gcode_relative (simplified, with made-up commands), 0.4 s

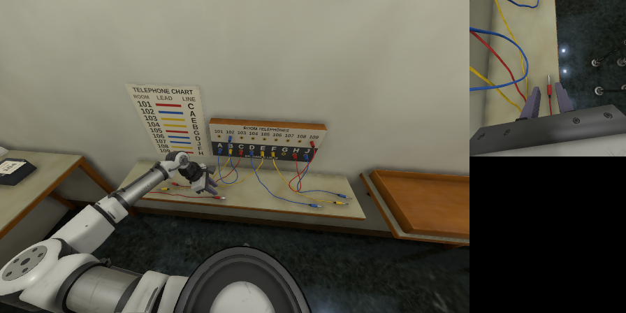R 624 137 93, 9 -49 -87, -99 -17 0, 30. Base. Camera 250 8 690, 70 7 -71, 10 -99 0

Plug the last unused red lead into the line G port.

G91 G1 X3.4 Y13.5 Z-26.1 A-0.3 B0.1 C-6.8 S29.8
